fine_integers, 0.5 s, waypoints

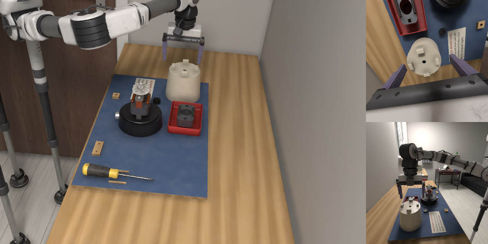R 705 225 175, 0 -1 -100, -94 -33 1, 110. Base. Camera 1122 -901 827, -26 75 -61, 92 38 8
70492,22536,17477,25574,-18082,28,10983,0,0,0

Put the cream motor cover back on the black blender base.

71045,24835,16735,25625,-18119,60,10983,-6,-25,-2
